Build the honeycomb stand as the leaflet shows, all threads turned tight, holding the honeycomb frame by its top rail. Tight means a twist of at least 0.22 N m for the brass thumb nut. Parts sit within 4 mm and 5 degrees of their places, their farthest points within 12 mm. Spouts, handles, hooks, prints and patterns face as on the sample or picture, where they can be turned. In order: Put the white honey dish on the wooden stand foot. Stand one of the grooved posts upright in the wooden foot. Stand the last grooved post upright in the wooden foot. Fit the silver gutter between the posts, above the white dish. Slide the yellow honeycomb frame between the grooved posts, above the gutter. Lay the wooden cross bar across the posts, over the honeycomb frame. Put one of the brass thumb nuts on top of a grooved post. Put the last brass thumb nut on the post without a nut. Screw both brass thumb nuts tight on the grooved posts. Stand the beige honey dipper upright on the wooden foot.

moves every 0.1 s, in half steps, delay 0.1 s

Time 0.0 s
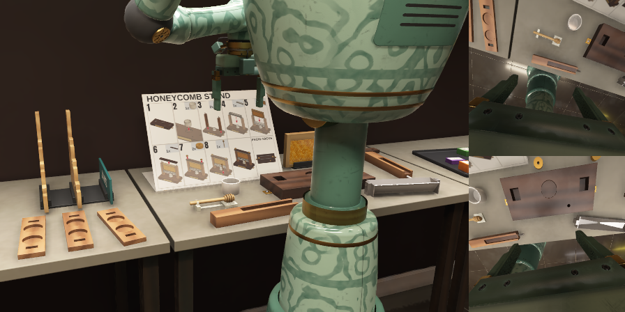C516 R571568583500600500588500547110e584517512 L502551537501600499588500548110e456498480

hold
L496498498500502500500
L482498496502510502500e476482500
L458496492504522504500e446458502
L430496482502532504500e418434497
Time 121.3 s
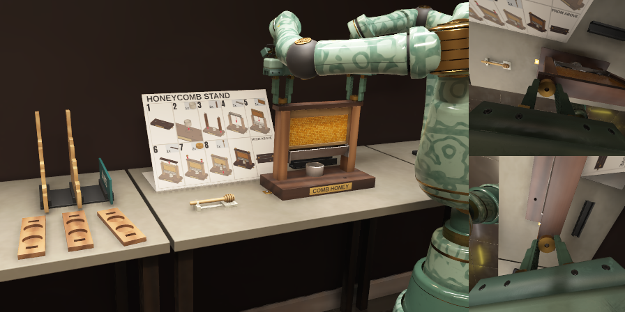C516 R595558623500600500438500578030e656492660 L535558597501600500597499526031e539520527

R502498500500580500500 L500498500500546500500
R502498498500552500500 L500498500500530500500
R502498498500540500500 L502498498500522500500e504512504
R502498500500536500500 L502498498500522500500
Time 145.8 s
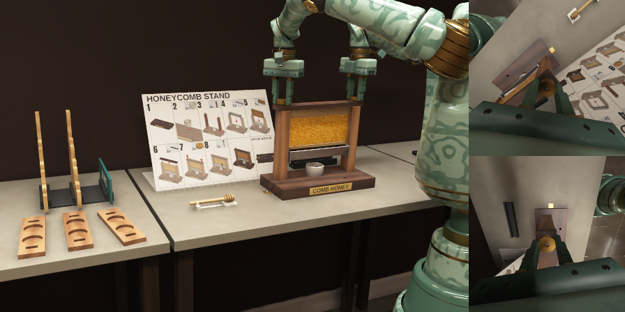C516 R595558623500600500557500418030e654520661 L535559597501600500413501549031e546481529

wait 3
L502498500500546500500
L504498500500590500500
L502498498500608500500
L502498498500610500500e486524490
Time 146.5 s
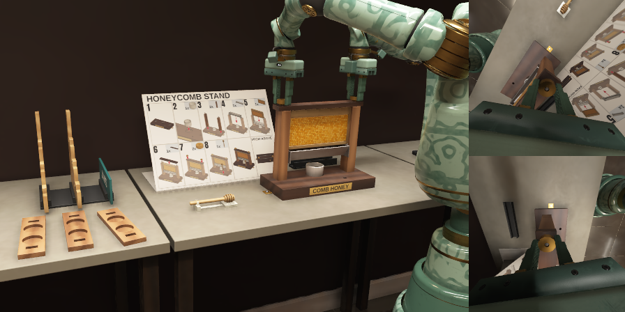C516 R595558623500600500557499418030e654520661 L535559597500600500440501580031e543486527

L502498500500610500500
L502498500500610500500
L502498500500610498500
L502498498500610498500
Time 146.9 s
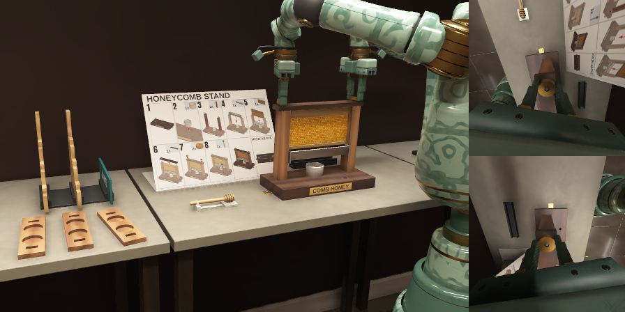C516 R595558623500600500557499418030e654520661 L535559597500600500507500600031e541490526

L502498498502610498500
L502498500502606500500
L502498500500464500500
hold
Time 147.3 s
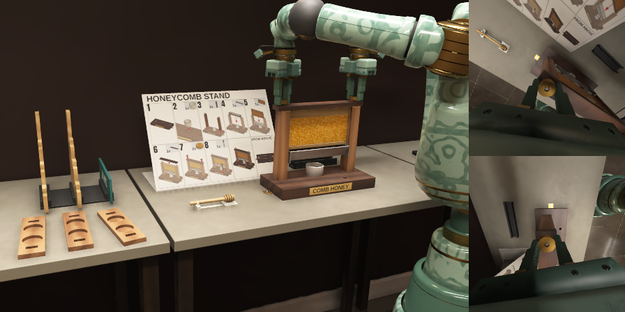C516 R595558623500600500557499418030e654520661 L535559597501600500575500566031e540496525

hold
L502498498500498500504
hold
R502498498500510500500 L502498500500504500500
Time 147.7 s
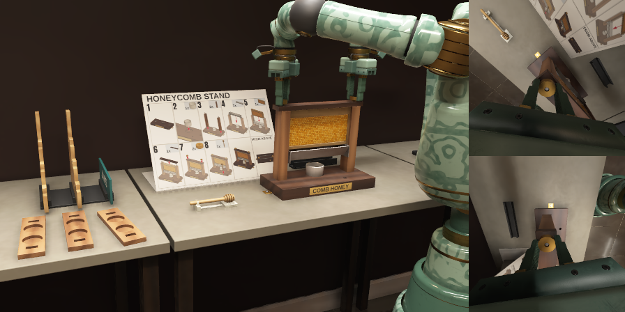C516 R595558623500600500557500418030e654520661 L535559597501600500550500586029e540494525

R504500498500528500500 L502496500500516500500
R504500498500542500500 L504496500500528500500
R504500498500548500504 L504496500500532500500
R504500498500540500500 L504496500500528500500
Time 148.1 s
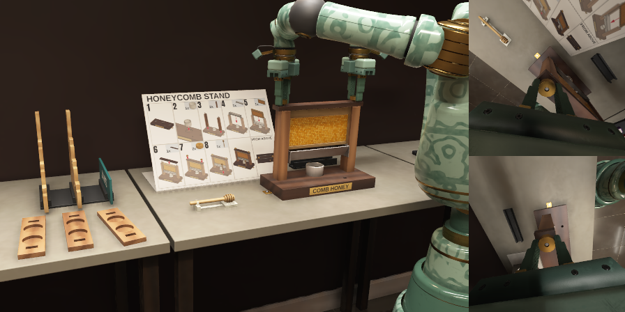C516 R595558623500600500533500406029e655518661 L535559597501600500561500579029e540496525

R504500498500522500500
hold
hold
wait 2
R502500498500512500500 L502496500500506500500
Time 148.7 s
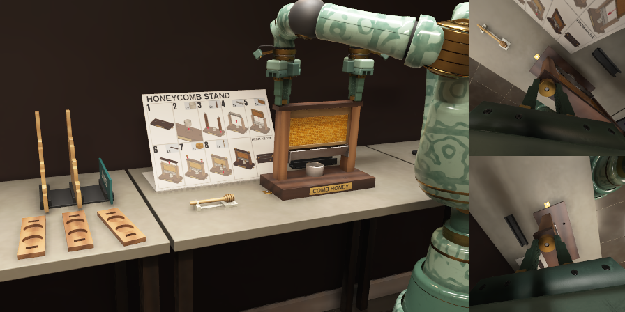C516 R595558623500600500525500403029e655517662 L535559597501600499565500576029e539496525

R502500498500520500500
R504500498500516500500
hold
hold
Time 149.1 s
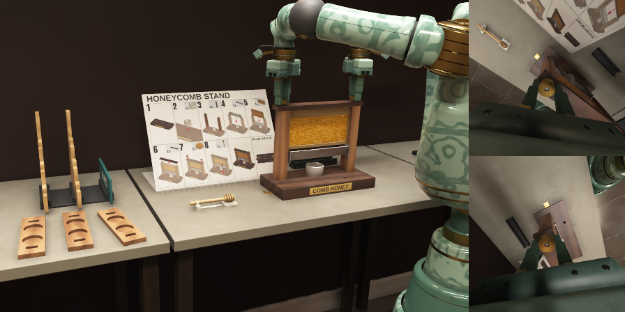C516 R595558623500600500518500402030e655516662 L535559597501600499566500575029e539496525

R504500498500504500518 L502496500500504500518
hold
R502498500
hold
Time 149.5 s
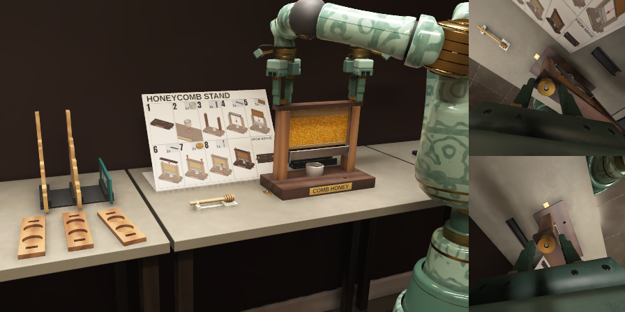C516 R596558623500600500516500401047e655516662 L535558597501600499567500575047e540496525

hold
hold
R500496500 L502496498
R500486500 L502482498
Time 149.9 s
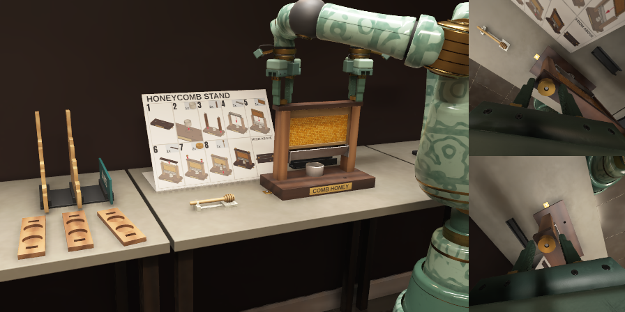C516 R596558623500600500516500401047e655516662 L535558597501600499567500574047e539496525

R506474500 L500464498500504500500
R526464508 L490446486496522496500
R552464518 L478440470492542492500
R578480527 L454466448490558492500
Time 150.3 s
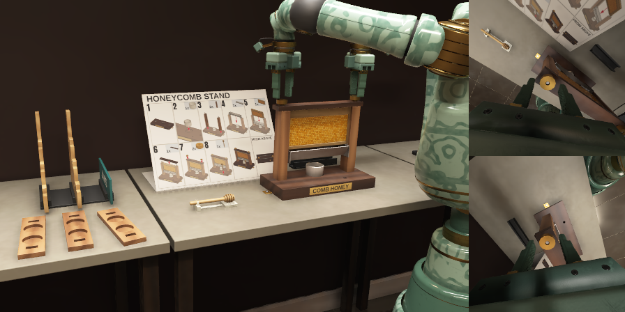C516 R599552624500600500516500401047e660511664 L533550595503600497575500566047e540492524

R596502533 L433504426488568494500
R596518533 L423538415486574496500
R586524531 L423556413482574496500
R564522524 L431574418478572498500
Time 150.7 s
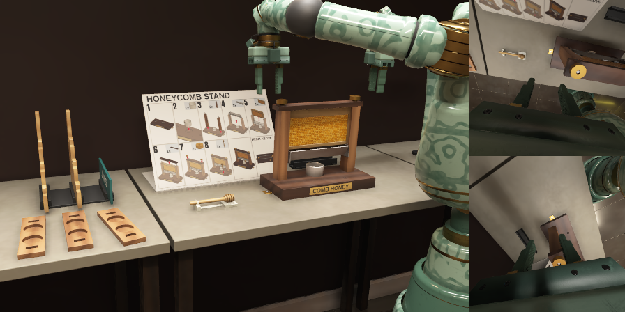C516 R616552630499600500516500401047e677512666 L521551582504599489596500528047e536497517

R540516514 L437586424476570502489
R518508506 L440594432472570506500
R506502502 L440596440468568510500
L438592452466568514500
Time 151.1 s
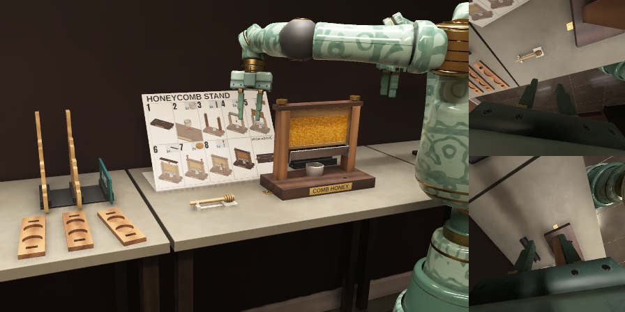C516 R625556634500600500516500401047e689514666 L506570564491595470595500470036e533513512

L436590464466566520500
L438594474470566526500
L442598484474566528500e510560492
L454600492480562526500e510554490
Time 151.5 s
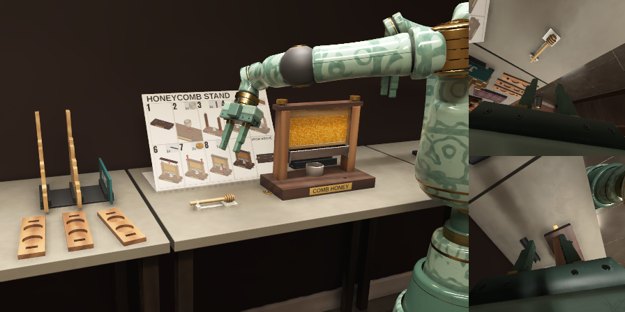C516 R625556634500600500516500401047e689514666 L492591557461583461571500429036e535527511

L470594500486554524500
L486574502492540518500
L496546504496526512500
L500522504
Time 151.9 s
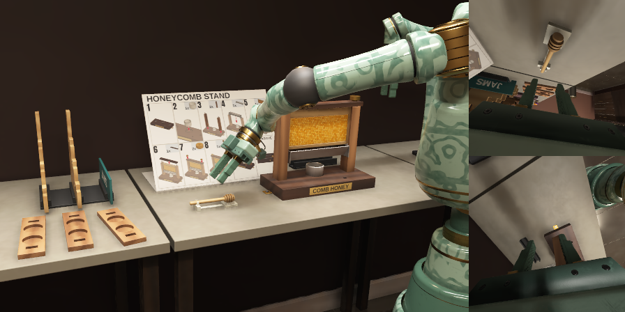C516 R625556634500600500516500401047e689514666 L486608556438572470543500410036e537535510

L502508504502504502500
L500500502502502500500
hold
hold
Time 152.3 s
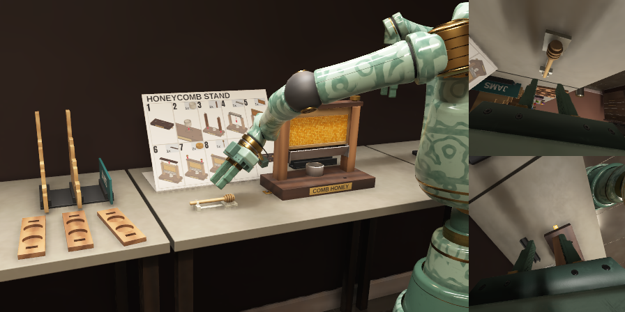C516 R625556634500600500516500401047e689514666 L486610557435571473539500408036e537536509

hold
hold
hold
L500500498
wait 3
L500512500
L498530502
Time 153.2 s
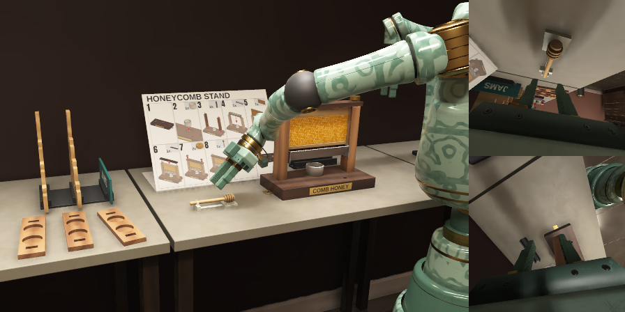C516 R625556634500600500516500401047e689514666 L486611557436571473540500408036e537536510

L500548502498500500500
L500556500498502500500
L500546500
L500528500
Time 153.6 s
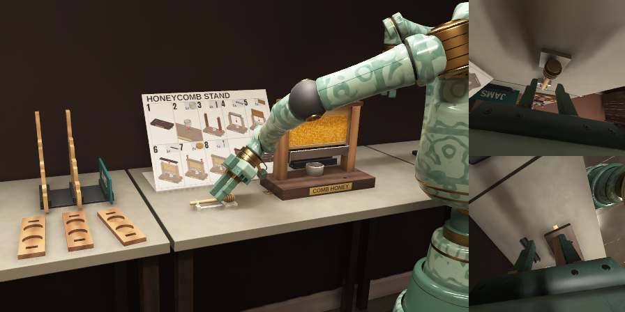C516 R625556634500600500516500401047e689514666 L486621557436571472539499408036e541543514

L502512500
L502506500
L500502500
hold
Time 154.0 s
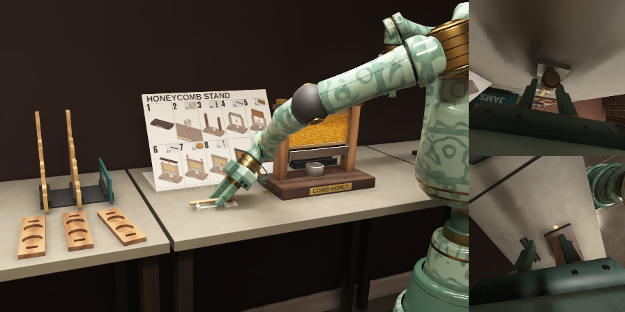C516 R625556634500600500516500401047e689514666 L486623557435571473539500408036e542544515

hold
L500498500500500500463
hold
hold
